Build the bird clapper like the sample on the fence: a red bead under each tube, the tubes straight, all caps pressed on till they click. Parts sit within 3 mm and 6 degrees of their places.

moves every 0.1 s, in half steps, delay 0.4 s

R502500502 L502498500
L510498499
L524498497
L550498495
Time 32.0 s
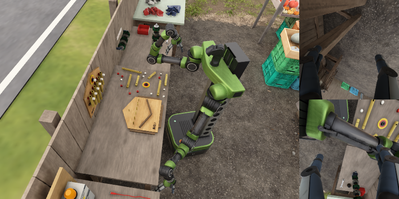C553 R568773596500600500402500481126t500425646i512574647m488574647e522797604 L542885329474588460594533512126t500575645i512426647m488426647e591854414

L574498492
L587498490
L589498487
L577500491
L560500493
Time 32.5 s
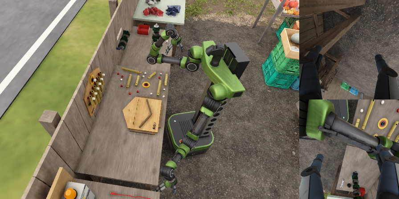C553 R568773596500600500402500481126t500425646i512574647m488574647e522797604 L545884328474588460594533512126t500575645i512426647m488426647e593854414

L540500496
hold
L510498499
hold
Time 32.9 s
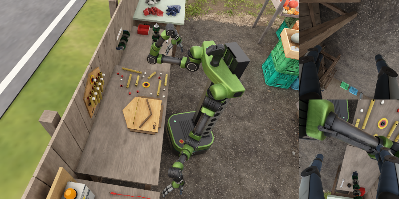C553 R568773596500600500402500481126t500425646i512574647m488574647e522797604 L558884326474588460594534512126t500575645i512426647m488426647e600858415

hold
hold
hold
hold
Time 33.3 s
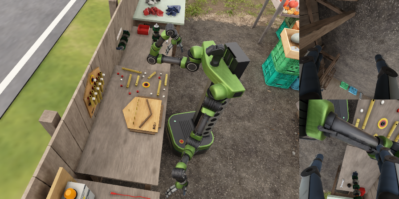C553 R568773596500600500402500481126t500425646i512574647m488574647e522797604 L563885326474588460594533512126t500575645i512426647m488426647e602860416

hold
L502496502
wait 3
R502498502
R502492502e500496498 L500492502e498494500
R502482502e500486498 L500482502e498484500
R502470502e499472496 L500468502e498470500
R502458502e499460496 L502456500e500456500
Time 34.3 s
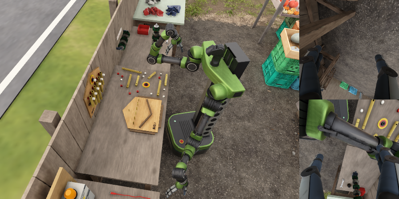C553 R568773596500600500402500481126t500425646i512574647m488574647e522797604 L563884326474588460594533512126t500575645i512426647m488426647e602860416

R502446502e499448496 L502444500e498446498
R502434502e498436498 L502432500e497440496
R502432502e498434498 L500430502e497440496
R502436502e498438498 L500434502e498442498
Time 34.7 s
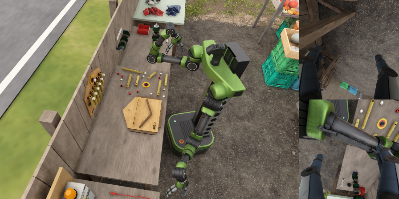C553 R568770596500600500402500481126t500425646i512574647m488574647e521795604 L563881326474588460594533512126t500575645i512426647m488426647e602858416

R502440502e499444496 L500440502e498444500
R502446502e499448496 L502444500e500444500
R502446500e499448496 L502444500e500444500
R502444500e499446496 L502442500e500444500
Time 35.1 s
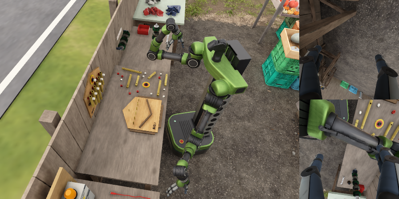C553 R568760596500600500402500481126t500425646i512574647m488574647e521785604 L563871326474588460594533512126t500575645i512426647m488426647e602849415

R502444502e499448496 L502444502e500444500
R502444502e500446498 L502442502e500444500
R502446502e500450498 L502446502e500444500
R502446502e500448498 L500444502e498444500
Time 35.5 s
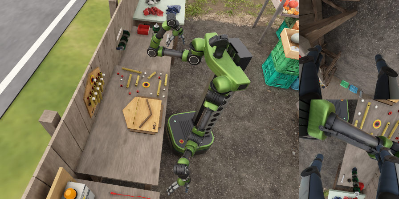C553 R568751596500600500402500481126t500425646i512574647m488574647e521776604 L563862326474588460594533512126t500575645i512426647m488426647e602840415

R502446502e500448498 L500444502e498444500
R502446502e500448498 L500444502e498444500
R502444502e500446498 L502442500e498444500
R502444502e500446498 L502442500e500444500
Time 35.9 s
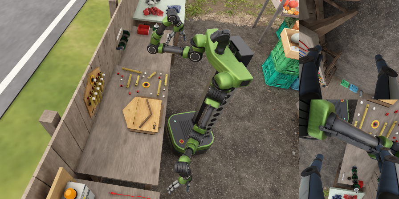C553 R568742596500600500402500481126t500425646i512574647m488574647e521767604 L563853326474588460594533512126t500575645i512426647m488426647e602831415

R502444502e500448498 L502444500e500444500
R502446502e499448496 L502444502e500444500
R502446502e499450496 L502446502e500444500
R502452502e499456496 L502452502e500446502
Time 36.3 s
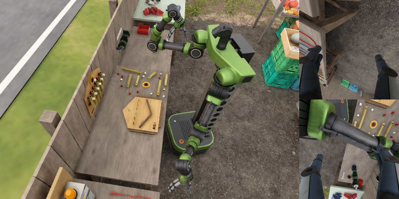C553 R567734596500600500402500481126t500425646i512574647m488574647e521758604 L563845326474588460594533512126t500575645i512426647m488426647e602822415

R502462502e501464496 L502460502e501452504
R502476502 L502474502e500468502
hold
hold
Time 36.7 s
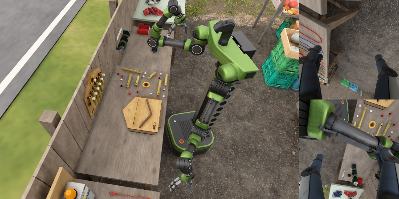C553 R567724596500600500402500481126t500425646i512574647m488574647e521750604 L563835326474588460594533512126t500575645i512426647m488426647e602813415

hold
hold
R504492501e500494498 L500492502e498492500
R504484501e500486498 L500482502e498482500
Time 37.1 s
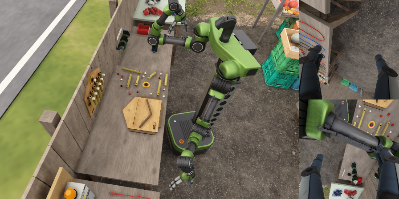C553 R567720596500600500402500481126t500425646i512574647m488574647e522745604 L563832326474588460594533512126t500575645i512426647m488426647e602807416

R504470501e500472498 L500468502e498470500
R502458502e500460498 L502456500e498458498
R502444502e498448498 L502444500e498450498
R502434502e498436498 L502432500e497444496
R502436502e498438498 L502434502e497442496
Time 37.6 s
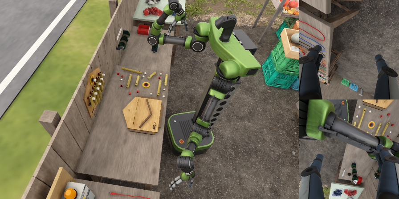C553 R567719596500600500402500481126t500425646i512574647m488574647e522744604 L563830326474588460594533512126t500575645i512426647m488426647e602806416

R502440502e500442498 L502438502e498442498
R502444502e499446496 L502442502e498442500
R502444502e499446496 L502442502e498442500
R502442502e499444496 L502442502e498442500
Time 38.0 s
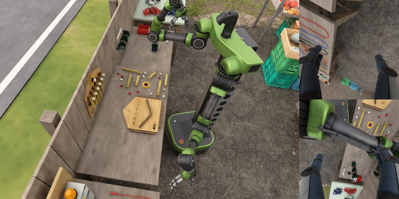C553 R567710596500600500402500481126t500425646i512574647m488574647e521736604 L563821326474588460594533512126t500575645i512426647m488426647e602799415

R502440502e500444498 L502440502e498442500
R504440501e500442498 L502440502e498442498
R504444501e500446498 L502442502e498444500
R504444501e500446498 L502442502e498444498
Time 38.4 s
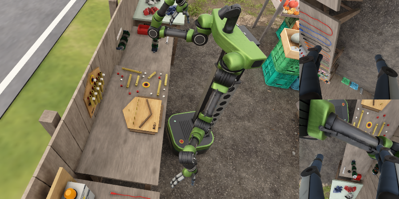C553 R567701596500600500402500481126t500425646i512574647m488574647e521726604 L563812326474588460594533512126t500575645i512426647m488426647e602790415

R502446502e500450498 L502444502e498444500
R502446502e499448496 L502444500e498444500
R502446502e499450496 L500444500e498444500
R502446502e499450496 L502446502e498444500
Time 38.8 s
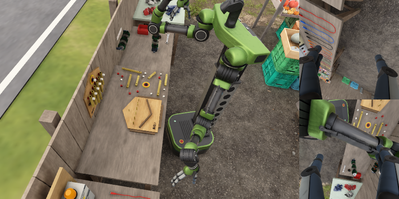C553 R568691596500600500402500481126t500425646i512574647m488574647e521717604 L563803326474588460594533512126t500575645i512426647m488426647e602781415

R502444502e500446498 L502442502e498442500
R503442504e500446498 L502440502e498442500
R503444504e500446498 L502442502e498442500
R503446504e500448498 L502444502e498444500
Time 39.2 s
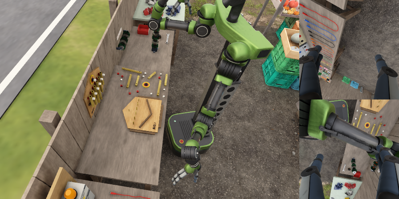C553 R568683596500600500402500481126t500425646i512574647m488574647e521708604 L563794326474588460594533512126t500575645i512426647m488426647e602772415

R502452502e499454496 L502450502e500446502
R502460502e501464496 L502460502e500450502
R504474501 L502474502e500464502
hold
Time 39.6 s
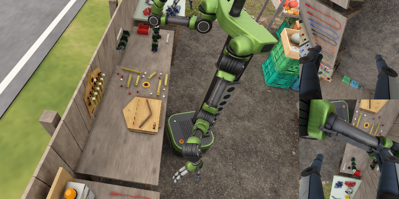C553 R567674596500600500402500481126t500425646i512574647m488574647e521699604 L563785326474588460594533512126t500575645i512426647m488426647e602763415

hold
hold
hold
R503512518503494490500t500507500i500493500m500493500 L498504516496502517500t500492500i500508500m500508500
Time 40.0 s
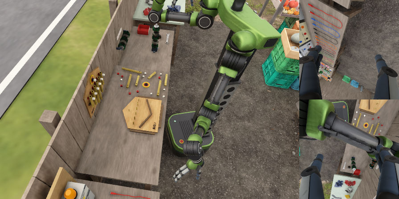C553 R567668596500600500402500481126t500425646i512574647m488574647e522692604 L563779326474588460594533512126t500575645i512426647m488426647e602755416

R505528538507488477500t500512500i500488500m500488500 L495514537493502533500t500488500i500512500m500512500
R506556570514476458500t500511500i500489500m500489500 L490532572487496550500t500489500i500511500m500511500
R508578598522464440500t500511499i500490499m500490499 L483544606486488557500t500489500i500511500m500511500
R503596621524454426500t500511500i500489500m500489500 L473554633487472552500t500489500i500511500m500511500
R499606632527446419500t500511500i500489500m500489500 L467560650492456542500t500489500i500511500m500511500
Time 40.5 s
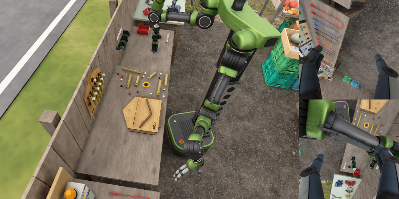C553 R568669597503600501402503480123t500429646i512569647m488569647e522693604 L563780327470586459592537511123t500571646i512431647m488431647e603755416

R493612636527444417500t500512500i500488500m500488500 L462562657498442531500t500489500i500511500m500511500
R493614636527442417500t500511500i500489500m500489500 L462566657501432524500t500489500i500511500m500511500
R493614634525444420500t500511500i500489500m500489500 L462566655503424522500t500489500i500511500m500511500
R495616632525444422500t500511500i500488500m500488500 L463568653507418519500t500489500i500511500m500511500
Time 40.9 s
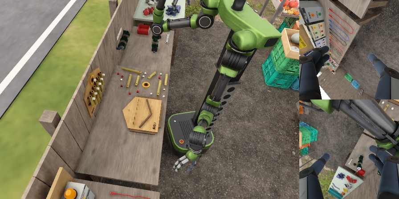C553 R569681613534593515414537464094t500444646i512555647m488555647e528716601 L559787342452572450577562515094t500556646i512445647m488445647e613766434

R498620630524442426500t500512500i500488500m500488500 L463566653510414517500t500489500i500512500m500512500
R502622629524440428500t500512500i500488500m500488500 L461568653516412514500t500488500i500512500m500512500
R506626624520436430500t500512500i500488500m500488500 L459566651520412511500t500488500i500512500m500512500
R511630620517434433500t500503499i500497499m500497499 L459566651524412513500t500497499i500502499m500502499
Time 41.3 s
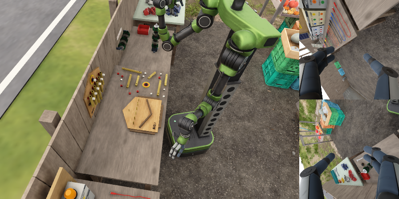C553 R568698635563566541454574451068t500457646i512542647m488542647e552750593 L552797367464565433557572540068t500543646i512458647m488458647e621771454

R515638607511428436500t500511497i500491498m500491498 L461566649532414514500t500489497i500509498m500509498
R520642594503424439500t500502500i500498500m500498500 L461564649543418516500t500497500i500502500m500502500
R518642570494420442500t500510498i500493499m500493499 L462562645560424522500t500490498i500508499m500508499
R517638546486422445500t500500501i500499501m500499501 L463560639575432528500t500500501i500501501m500501501
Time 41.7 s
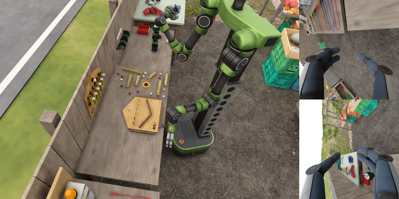C553 R569716657566532568503589455040t500471646i512528647m488528647e587769583 L546808392493569428525571566041t500530646i512471647m488471647e622772459

R511630519478424449500t500505499i500496499m500496499 L467554624583444533500t500496499i500504499m500504499
R506620499473430453500t500511497i500491498m500491498 L473546605582456535500t500489497i500509498m500509498
R502594486475444463500t500498501i500500501m500500501 L480532574561470530500t500502501i500500501m500500501
R499564482482460474500i500503501m500503501 L488518542539482521500i500498501m500498501
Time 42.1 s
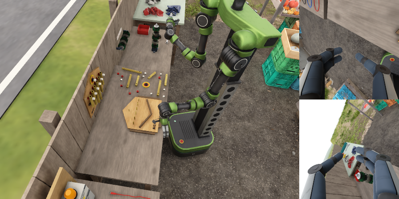C553 R570738672540512591549581467028t500478644i512523646m488523646e618772566 L540819416514584448485553583029t500522644i512476646m488476646e616771459

R499542482487472482500 L493508521522492513500
R502538486488478484500 L498504514513496508500
R502536488488480484500 L500504512511498507500t500501500
R502534488488480484500 L499504510509498505500
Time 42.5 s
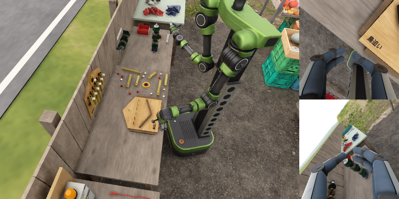C553 R570756673510518598577561481020t500482644i512519646m488519646e629767547 L536827434507599488459513590021t500519644i512480646m488480646e618771459

R501540478483476480500 L499504508509498505500
R498560460475462469500
R499584437468450458500
R500602417460442449500
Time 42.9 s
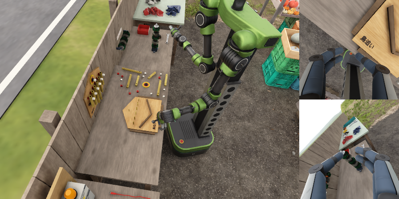C553 R570762670499524597584553488029t500476645i512523646m488523646e628765540 L535828437502600497456504590029t500524645i512477646m488477646e619772459

R502610403456438444500
R505616392451434440500
R510620387449434441500
R514620383449434441500
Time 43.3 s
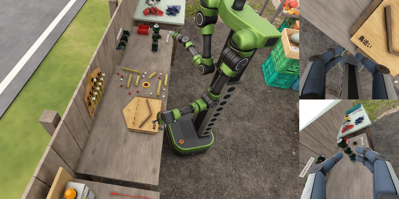C553 R569773664485538591593536501029t500476645i512523646m488523646e625762534 L534829437500600500455500589029t500524645i512477646m488477646e620772459

R515620381449434443500
R515618381449432443500
R515618381449432443500 L502498502
R517618380449430443500
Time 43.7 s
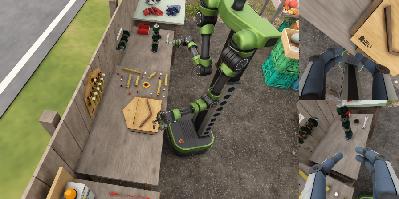C553 R569792646473566570595509529029t500476645i512523646m488523646e619761528 L534829437500600500455500589029t500524645i512477646m488477646e620772459

R520610386454432444500
R523600396458434445500
R522580414467444452500
R521560434475456463500
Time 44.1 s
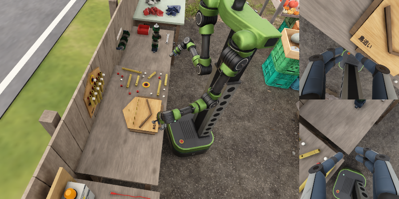C553 R571812626477589539578493562029t500476645i512523646m488523646e620762531 L534829437500600500455500589029t500524645i512477646m488477646e620772459

R516538457484470474500
R511520476
hold
R504502497498498498500
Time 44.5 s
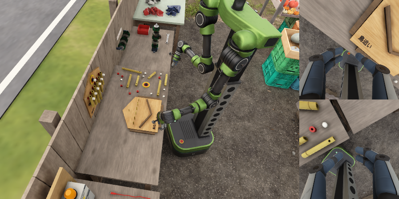C553 R575827609496599514550490586029t500476645i512523646m488523646e626765539 L534829438500600500455500589029t500524645i512477646m488477646e620772459

R502500500
hold
hold
B505501498
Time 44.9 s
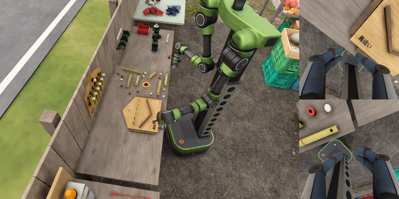C553 R577831604503600509540491591029t500476645i512523646m488523646e628766543 L534829438500600500455500589029t500524645i512477646m488477646e620772459

B515504493
B528507487
B539510482
B548512478
B554514475
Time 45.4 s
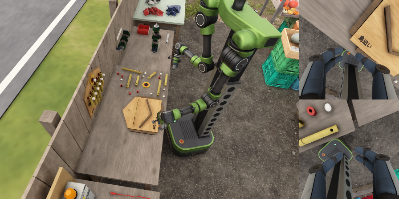C553 R577831604504600508540491591029t500476645i512523646m488523646e627766543 L534828438500600500455500590029t500524645i512477646m488477646e619772459

B558514473
B559514473
B558514474
B553513475
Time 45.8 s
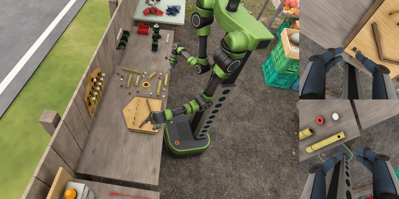C553 R567831601504600508544491589029t500476645i512523646m488523646e615766538 L517828437500600500460500592029t500524645i512477646m488477646e602772454

B546512478
B538509482
B528507487
B516504493
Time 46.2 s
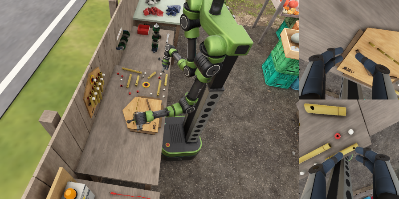C553 R550831596505600508551491585029t500476645i512523646m488523646e593766529 L487829436500600500467500594029t500524645i512477646m488477646e574772446

hold
hold
hold
hold
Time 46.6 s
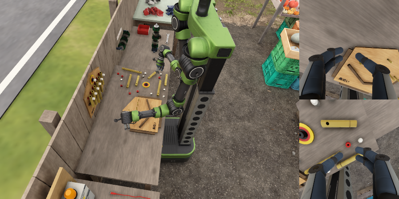C553 R538831593505600508556491583029t500476645i512523646m488523646e577766524 L466829437501600500472500596029t500524645i512477646m488477646e555772443

hold
hold
hold
hold
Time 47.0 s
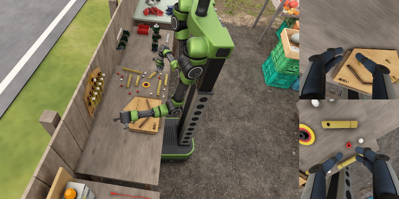C553 R538831593505600507556491582029t500476645i512523646m488523646e576766524 L466828437500600500473500596029t500524645i512477646m488477646e554772443

hold
hold
hold
hold
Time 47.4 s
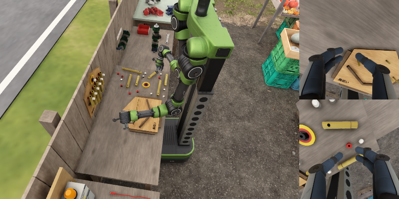C553 R537831593505600507556491582029t500476645i512523646m488523646e577766524 L465829437501600500473500596029t500524645i512477646m488477646e553772443

hold
R504514499
R508532499498500502500
R512558498496500503500
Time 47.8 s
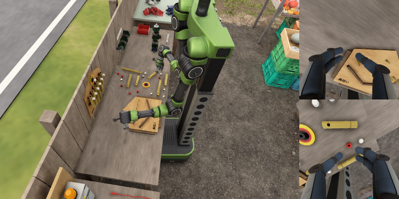C553 R538831593505600507556491582029t500476645i512523646m488523646e576766524 L465828437500600500473500596029t500524645i512477646m488477646e553772443

R514576500496500503500
R514586500496500503500
R510584501496500503500
R506568501
